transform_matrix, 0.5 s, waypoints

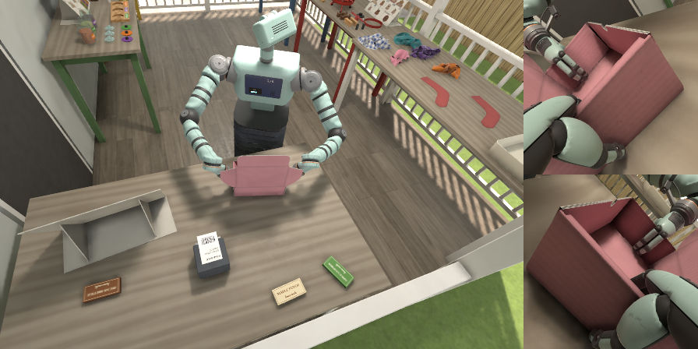R 553 -61 815, 0 1 -100, -19 98 1, 27, tips 13 23 104, 18 62 105, 4 63 105. L 505 167 815, 0 1 -100, -22 98 1, 6, tips 12 -36 104, 18 -54 105, 4 -55 105. Base. Camera 1263 75 1839, -61 -2 -79, -12 99 7
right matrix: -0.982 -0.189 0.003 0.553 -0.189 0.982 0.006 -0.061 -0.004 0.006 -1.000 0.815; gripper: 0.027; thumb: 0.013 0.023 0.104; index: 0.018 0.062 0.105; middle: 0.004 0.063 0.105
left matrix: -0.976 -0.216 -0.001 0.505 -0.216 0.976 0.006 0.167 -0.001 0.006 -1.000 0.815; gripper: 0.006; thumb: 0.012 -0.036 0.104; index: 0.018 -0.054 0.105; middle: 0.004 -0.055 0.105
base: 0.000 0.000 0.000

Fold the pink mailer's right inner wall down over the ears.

right matrix: -0.982 -0.188 0.002 0.554 -0.188 0.982 0.002 -0.061 -0.003 0.002 -1.000 0.806; gripper: 0.012; thumb: 0.014 0.032 0.102; index: 0.017 0.057 0.104; middle: 0.004 0.060 0.105
left matrix: -0.976 -0.216 -0.001 0.505 -0.216 0.976 -0.003 0.168 0.002 -0.002 -1.000 0.815; gripper: 0.000; thumb: 0.015 -0.047 0.100; index: 0.018 -0.050 0.103; middle: 0.004 -0.055 0.104
